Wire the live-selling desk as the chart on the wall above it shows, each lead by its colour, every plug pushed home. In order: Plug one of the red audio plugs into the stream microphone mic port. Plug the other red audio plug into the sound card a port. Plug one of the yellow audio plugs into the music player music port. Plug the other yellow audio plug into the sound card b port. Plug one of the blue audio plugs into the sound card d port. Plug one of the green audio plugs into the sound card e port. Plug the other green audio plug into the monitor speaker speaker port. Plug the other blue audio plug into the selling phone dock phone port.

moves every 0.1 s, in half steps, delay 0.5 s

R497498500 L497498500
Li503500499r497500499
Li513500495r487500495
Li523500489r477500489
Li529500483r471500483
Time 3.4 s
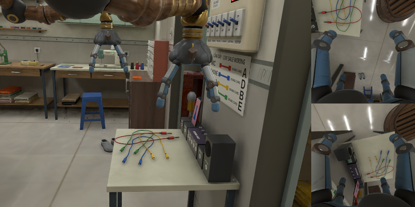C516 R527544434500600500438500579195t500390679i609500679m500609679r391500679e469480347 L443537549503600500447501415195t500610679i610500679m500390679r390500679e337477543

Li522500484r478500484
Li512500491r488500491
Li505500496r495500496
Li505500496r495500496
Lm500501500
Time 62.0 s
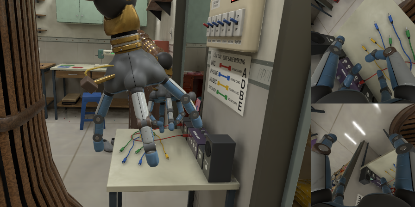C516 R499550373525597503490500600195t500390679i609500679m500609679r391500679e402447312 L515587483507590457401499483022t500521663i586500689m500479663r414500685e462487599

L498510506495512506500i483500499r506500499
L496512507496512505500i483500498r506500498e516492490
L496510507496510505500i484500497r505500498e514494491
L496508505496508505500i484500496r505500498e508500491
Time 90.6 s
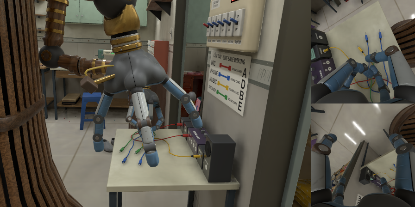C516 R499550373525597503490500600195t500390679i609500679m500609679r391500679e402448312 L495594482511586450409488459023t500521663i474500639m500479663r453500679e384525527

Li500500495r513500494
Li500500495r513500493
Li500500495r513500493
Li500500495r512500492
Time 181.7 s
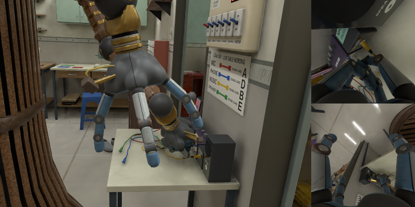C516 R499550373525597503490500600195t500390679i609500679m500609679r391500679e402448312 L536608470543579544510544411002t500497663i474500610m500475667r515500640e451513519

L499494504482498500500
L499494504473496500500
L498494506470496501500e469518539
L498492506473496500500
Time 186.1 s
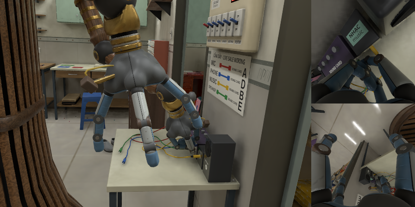C516 R499550373525597503490500600195t500390679i609500679m500609679r391500679e402447312 L541607470540590519515514402002t500497663i474500610m499475667r515500640e443518531

Lt500497499m500506501
Lt500499500m500506501
Lt500500501m500505501
Lm500506501
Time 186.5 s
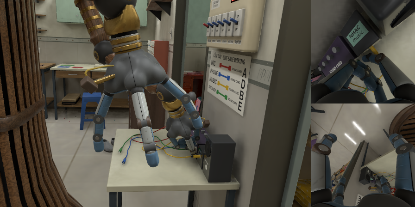C516 R499550373525597503490500600195t500390679i609500679m500609679r391500679e402447312 L541607470540590519515514402023t500508675i474500610m500466671r515500640e444518531

Lt500501501m500507500
L499500502t500501501m500507500
Lm500505501
L499498502m501503501
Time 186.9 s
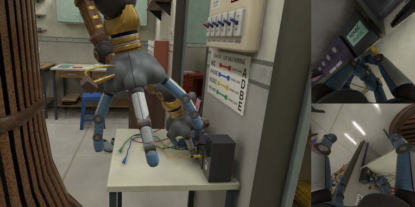C516 R499550373525597503490500600195t500390679i609500679m500609679r391500679e402447312 L541607470540590519515514402012t500505674i474500610m500473672r515500640e443518531

L499496502m501498503
L499492502501500498500m501493504
L496486502501502496500m501488505
L490484502505504491500m500491503
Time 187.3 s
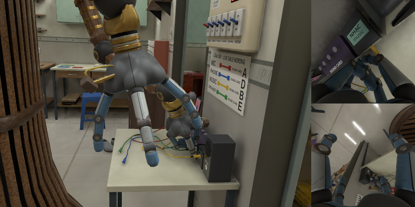C516 R498550373525597503490500600195t500390679i609500679m500609679r391500679e402447312 L541607471540590519515514402010t500506675i474500610m500476675r515500640e443518531

L480490504512508484500m500498500
L476494506515510476500m499504498
L475496505516510472500
L478498504515510473500
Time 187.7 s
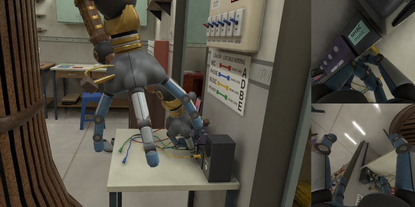C516 R499550373525597503490500600195t500390679i609500679m500609679r391500679e402448312 L541605471541589520515515402014t500506675i474500610m500472679r515500640e443519531

L482498503511508481500m500501500
L489498501508506488500
hold
L497500503
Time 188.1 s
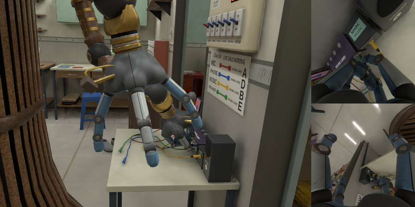C516 R498550373525597503490500600195t500390679i609500679m500609679r391500679e402447312 L537603472556579525511523403017t500506675i474500610m500469679r515500640e433522532

hold
hold
Lt500512503m500503500
hold
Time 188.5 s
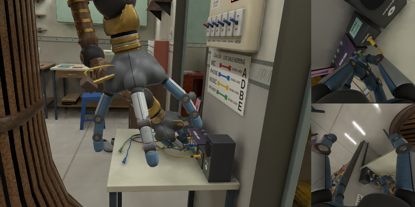C516 R498550373525597503490500600195t500390679i609500679m500609679r391500679e402448312 L535603472564572527509528404016t500506675i474500610m500470679r515500640e428523532

Lt500512503
Lt500507501
Lt500503499
Lt500500498
Lt500497497
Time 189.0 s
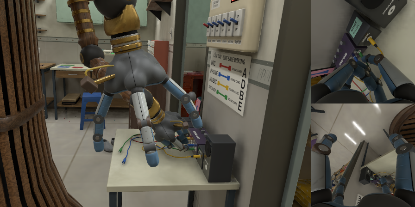C516 R499550373525597503490500600195t500390679i609500679m500609679r391500679e402448312 L535603472564572527509528404018t500509676i474500610m500471679r515500640e428523532

Lt500497497
hold
hold
L499502502
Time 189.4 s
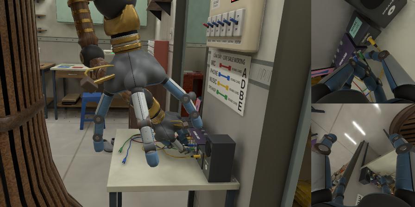C516 R499550373525597503490500600195t500390679i609500679m500609679r391500679e402448312 L535603472564572527509528404028t500521678i474500610m500473679r515500640e428523532

L500506503t500500501
L500512503
L500518503
L502514501498500499500t500501500
L502508501
L499504502
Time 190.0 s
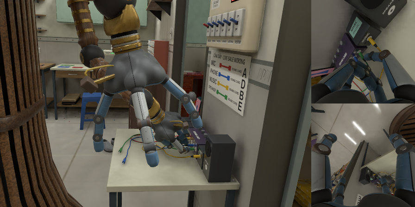C516 R499550373525597503490500600195t500390679i609500679m500609679r391500679e402448312 L535603472564572527509528404025t500517675i474500610m500473679r515500640e428523532

L499500502500500500500t500499500
Lm500499500
Lt500499500
L497498503t500492501m500507500
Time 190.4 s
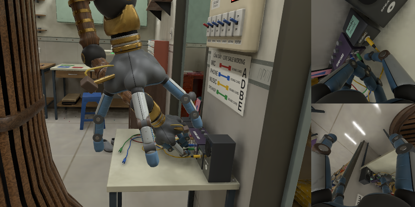C516 R499550373525597503490500600195t500390679i609500679m500609679r391500679e402448312 L536607472565572527509528404025t500518676i474500610m500473679r515500640e430523531

Lt500488498m500513494
Lt500486495m500514493
Lt500483491m500514492
Lt500481487m500513492
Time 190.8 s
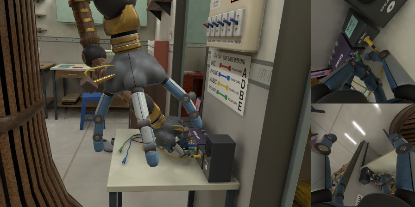C516 R498550373525597503490500600195t500390679i609500679m500609679r391500679e402448312 L536607472565571527509528404025t500517675i474500610m500473679r515500640e430523531

Lt500481486
Lt500484487m500515491
Lt500487489m501517490
Lt500488490
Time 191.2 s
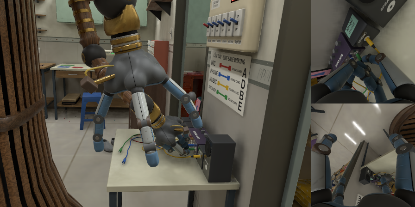C516 R499550373525597503490500600195t500390679i609500679m500609679r391500679e402448312 L536607472565572527509528404004t500506674i474500610m500483675r515500640e430523531

hold
hold
L504498498
L511498496e531492498
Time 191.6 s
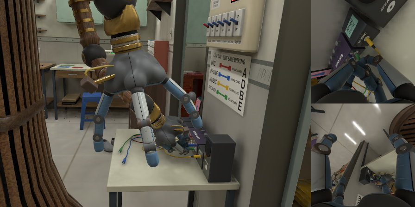C516 R499550373525597503490500600195t500390679i609500679m500609679r391500679e402448312 L536607472565572527509528404001t500500671i474500610m500480676r515500640e430523531

L517498496e534492498
L521498500
L521496503
L522496506
L515498507
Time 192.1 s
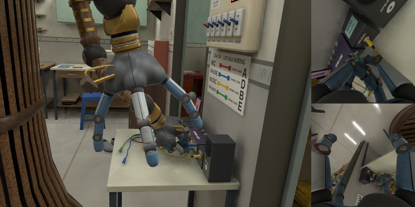C516 R498550373525597503490500600195t500390679i609500679m500609679r391500679e402448312 L537607471564572527509528404000t500499671i474500610m498480676r515500640e431523531

Lt500492494
L512494511t500492494
hold
L505496507
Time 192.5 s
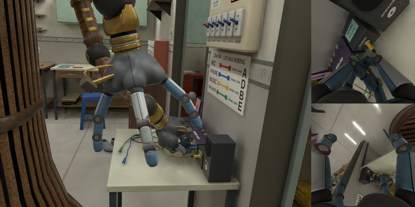C516 R498550373525597503490500600195t500390679i609500679m500609679r391500679e402448312 L539608470564572527509528404000t500497668i474500610m495478676r515500640e435522531

L496498505
L496498505
hold
hold
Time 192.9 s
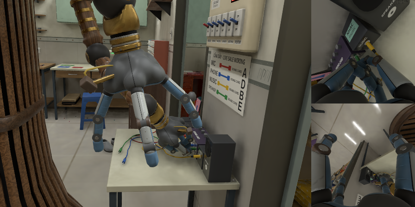C516 R498550373525597503490500600195t500390679i609500679m500609679r391500679e402448312 L539607471564572527509528404000t500498669i474500610m495478676r515500640e435522531

Lt500512509m500496499
Lt500511504m502494500
Lt500511504m504493500
Lt500511503m504492502
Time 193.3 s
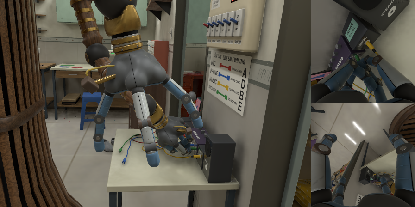C516 R499550373525597503490500600195t500390679i609500679m500609679r391500679e402448312 L539608471564572527509527404000t500498669i474500610m496478676r515500640e434522531

Lt500511503m502497502
Lt500506501m500501502
Lt500501499m500506501
Lt500499498m500507500
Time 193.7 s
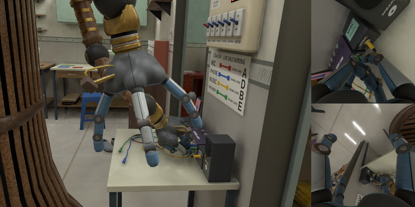C516 R499550373525597503490500600195t500390679i609500679m500609679r391500679e402448312 L539607471565572527509528404012t500507674i474500610m497475676r515500640e434522531

Lm500503501
Lm500498501
Lt500501501m500495501
hold
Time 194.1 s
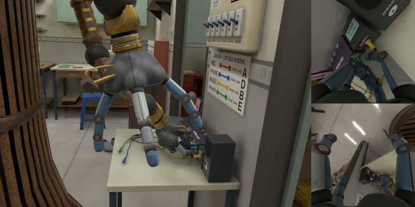C516 R499550373525597503490500600195t500390679i609500679m500609679r391500679e402448312 L539607471565572527509528404022t500515675i474500610m499473678r515500640e434522531

L496498502t500502502m500498500
L492494501m501499500
L486490498
L474482496
L463474494499502502500m500501500
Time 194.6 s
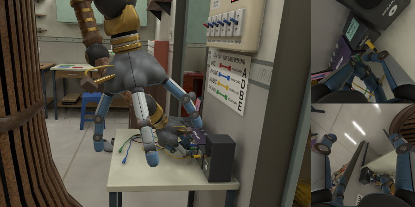C516 R499550373525597503490500600195t500390679i609500679m500609679r391500679e402448312 L539607471565572527509528404020t500514674i474500610m499474679r515500640e434522531

L459470499493508505500
L461470508491514508500
L463468515488518514500
L463466518486522517500
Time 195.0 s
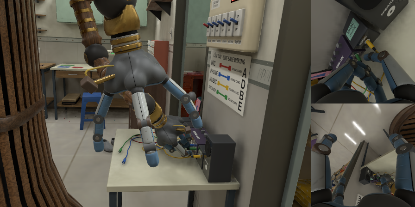C516 R499550373525597503490500600195t500390679i609500679m500609679r391500679e402448312 L537606471565572527509527404024t500515675i474500610m500472679r515500640e432522531

L466464521484524515500
L466464521486524517500
L466466521487524518500
L468468522489522519500
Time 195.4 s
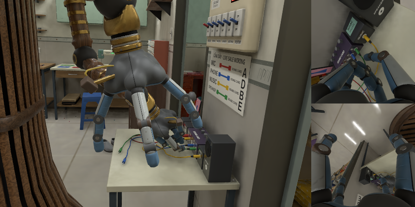C516 R499550373525597503490500600195t500390679i609500679m500609679r391500679e402448312 L529601470563575519502523403023t500516676i474500610m500473679r515500640e416526532

L474474517491518516500
L481482510494514513500
L489492506
hold
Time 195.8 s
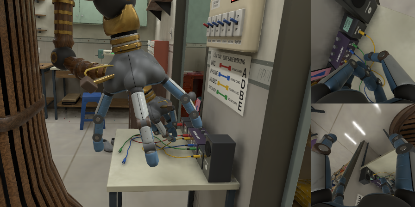C516 R498550373525597503490500600195t500390679i609500679m500609679r391500679e402448312 L520592473552585497479509403023t500516676i474500610m500473679r515500640e392526527

L497500500
hold
L496498502500502500500t500494494i514500535m500521484r487500518
L489498506500510500500t500497489i578500575m500515484r416500548
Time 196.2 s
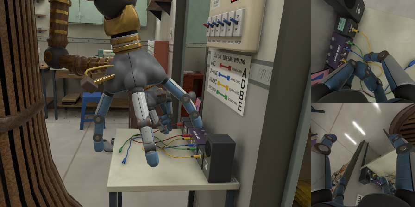C516 R499550373525597503490500600195t500390679i609500679m500609679r391500679e402448312 L515588476542590486467501406023t500516676i474500610m500473679r515500640e389526527

L478500513498520499500t500505490i659500553m500504487r341500514
L466500518498532499500t500507492i660500514m500494494
L456498523498544499500t500506496r418500470
L454500526498548499500i537500477
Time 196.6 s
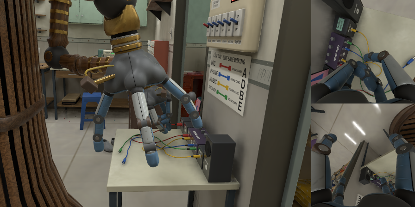C516 R499550373525597503490500600195t500390679i609500679m500609679r391500679e402448312 L515587476541590486467500406023t500516676i474500610m500473679r515500640e389526527

L454500526498548499500
L455500524500548500500t500502501
L455500524499548502500t500501500
L455500524499548502500
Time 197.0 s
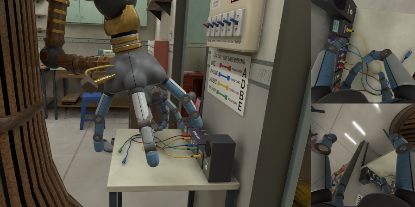C516 R499550373525597503490500600195t500390679i609500679m500609679r391500679e402448312 L509587478538590477449500414018t500519664i627500672m500482663r367500667e381524526

L455500524499548502500
L452500525499550502500
L454500526499550502500
L455500524499548502500
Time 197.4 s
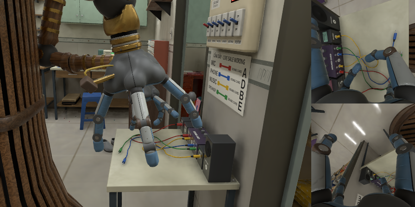C516 R498550373525597503490500600195t500390679i609500679m500609679r391500679e402448312 L498587483528589464421501439023t500521664i645500658m500479663r354500657e376523528

L455500524499548502500
L455500522497548503500
L458500521499546504500
L466500518500538503500
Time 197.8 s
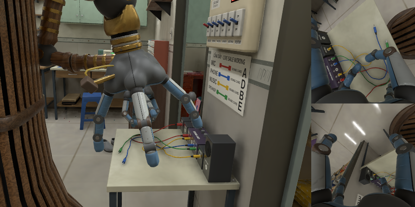C516 R499550373525597503490500600195t500390679i609500679m500609679r391500679e402448312 L488587488513588455404501473023t500522663i646500657m500479663r354500657e375524531

L475500513500526503500
L486500507500514503500
hold
hold
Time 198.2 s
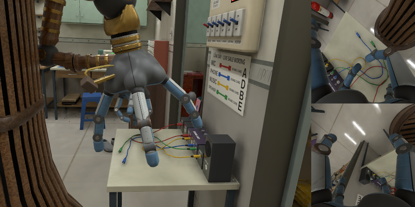C516 R499550373525597503490500600195t500390679i609500679m500609679r391500679e402448312 L479587492499588452400501505023t500522663i646500657m500479663r354500657e376524533

L497498503500500500500i500500499r495500495
Li490500508r502500502
Li487500510r513500511
L497500500i486500510r513500511
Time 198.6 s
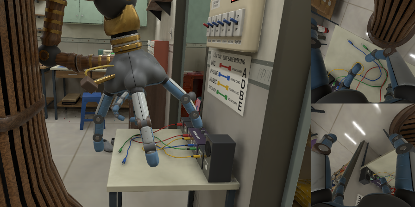C516 R499550373525597503490500600195t500390679i609500679m500609679r391500679e402448312 L473587495487588453404500526023t500522663i646500657m500479663r354500657e378524534

Li486500509r513500510
Li486500508r514500510
Li485500508r514500509
Li485500507r515500508
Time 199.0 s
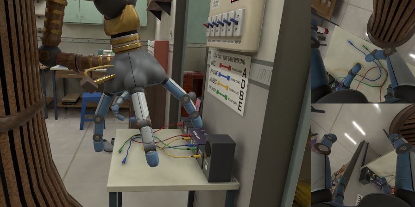C516 R499550373525597503490500600195t500390679i609500679m500609679r391500679e402448312 L473587495487588453404500526023t500522663i641500661m500479663r353500657e378524534

Li485500506r515500508
Li484500506r515500507
Li484500505r516500506
Li484500504r516500506
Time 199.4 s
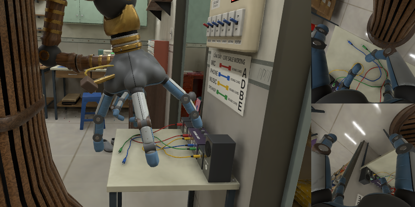C516 R499550373525597503490500600195t500390679i609500679m500609679r391500679e402448312 L473587495487588454404500526023t500522663i623500673m500479663r371500671e378524534

Li484500503r516500505
L499500502i484500503r516500504
L499502504499500502500i484500502r514500503
L499504504i484500501r511500502
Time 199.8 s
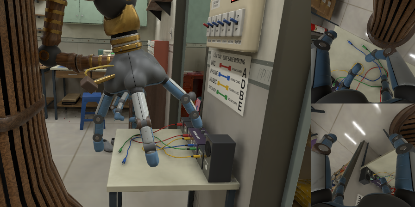C516 R499550373525597503490500600195t500390679i609500679m500609679r391500679e402448312 L473587495487588454404500526023t500522663i604500681m500479663r390500681e378524534

L499506504499500504500i484500501r509500501
L498508506500500506500i484500500
L499510507498500506500i484500499r505500500
L499510507498500506500i484500498r505500500
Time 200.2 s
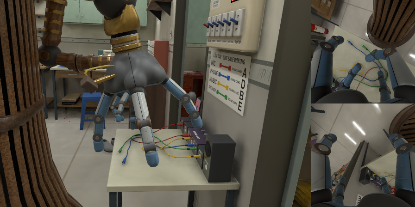C516 R499550373525597503490500600195t500390679i609500679m500609679r391500679e402448312 L473588495487588453404500526023t500521663i584500685m500479663r410500687e378524534

L498512506498500509500i484500498
L498512506498500509500i485500497r504500499
L499510507498500506500i485500496r504500499
L498508506499500504500i485500496r504500499
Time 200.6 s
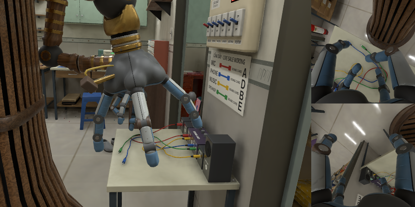C516 R499550373525597503490500600195t500390679i609500679m500609679r391500679e402448312 L473589495484587453404497526023t500521663i567500686m500479663r420500689e380525535

L498506506499500504500i485500495r506500499
L499504504i486500494r506500499
L497502503i486500494r506500499
Li486500493r505500499
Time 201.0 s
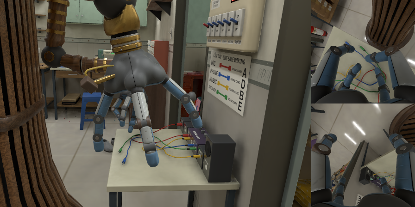C516 R499550373525597503490500600195t500390679i609500679m500609679r391500679e402448312 L473592497479585451404491526023t500521663i545500683m500479663r427500688e384526535

Li487500493r505500499
L499500502i487500492r505500498
Li488500492r505500498
Li493500500r505500498
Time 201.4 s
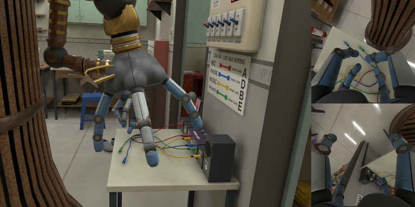C516 R499550373525597503490500600195t500390679i609500679m500609679r391500679e402448312 L473593497477584450404489526023t500521663i526500676m500479663r433500687e385526535

Li489500491r505500498
Li489500490r505500498
Li489500490r505500498
Li490500490r505500498
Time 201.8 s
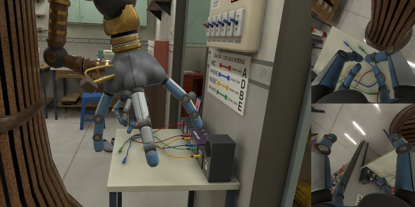C516 R498550373525597503490500600195t500390679i609500679m500609679r391500679e402448312 L472593497477584451404489526023t500521663i512500669m500479663r439500685e385526535

Li490500489r505500498
Li491500489r504500498
Li491500489r503500498
Li492500488
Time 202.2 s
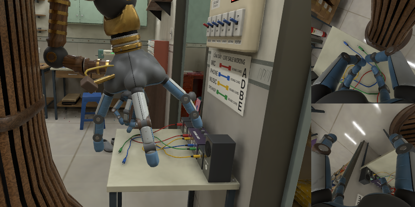C516 R499550373525597503490500600195t500390679i609500679m500609679r391500679e402448312 L472594497477584451404489526023t500521663i497500658m500479663r446500682e385526535

Li492500488
Li493500488
Li494500488
Li496500490
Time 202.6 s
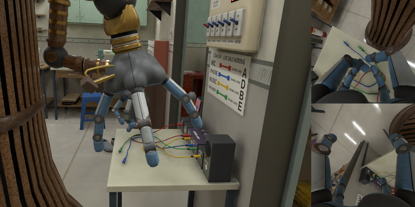C516 R499550373525597503490500600195t500390679i609500679m500609679r391500679e402448312 L472594497477584451404489526023t500521663i486500646m500479663r452500680e385526535

Li498500492r506500501
Li499500494
Li500500494r514500495
Li500500495r514500495
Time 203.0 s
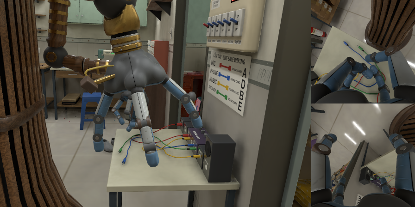C516 R499550373525597503490500600195t500390679i609500679m500609679r391500679e402448312 L472594497477584451404489526023t500521663i477500633m500479663r453500679e385526535

Li501500495r514500495
Li501500495r513500494
Lr513500493
Lr513500493
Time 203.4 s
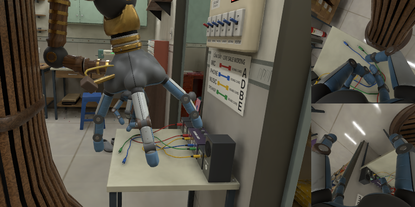C516 R499550373525597503490500600195t500390679i609500679m500609679r391500679e402448312 L472594497477584451404489526023t500521663i473500621m500479663r457500680e385526535

Lr512500492
Lr512500492
Lr512500491
Lr511500491
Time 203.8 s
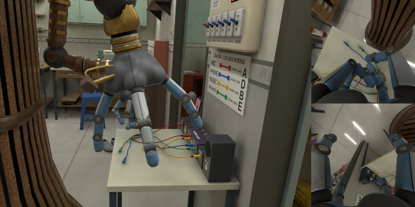C516 R499550373525597503490500600195t500390679i609500679m500609679r391500679e402448312 L472594497477584451404489526023t500521663i474500615m500479663r474500673e385526535

Lr511500490
L497500500499498502500r510500490
L494508495r509500490
L492518488499496502500r509500489
